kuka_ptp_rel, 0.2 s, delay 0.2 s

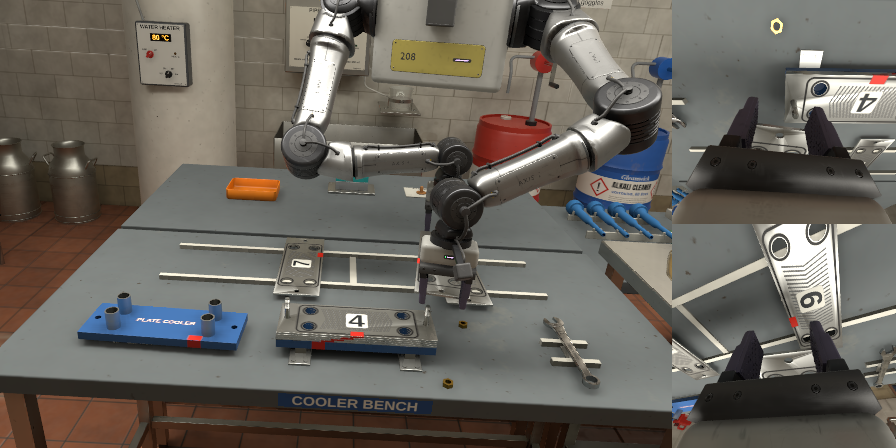R joints 39 7 -99 112 40 -96 101, 199 72 126, -2 -1 -100, -8 100 0, 59. L joints 69 23 -105 82 69 -64 -108, 525 99 129, 5 1 -100, 8 -100 0, 59. Torso joints 572. Base. Camera 1372 110 606, -89 -23 -39, -27 96 5

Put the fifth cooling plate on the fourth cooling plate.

R: PTP_REL {A1 0.02, A2 -0.34, A3 0.09, A4 -0.34, A5 0.03, A6 0.07, A7 -0.06}
L: PTP_REL {A1 0.09, A2 0.27, A3 -0.04, A4 0.10, A5 0.01, A6 -0.03, A7 -0.16}
SET_base({forward -0.2, left 0.0, turn_left 0.09})
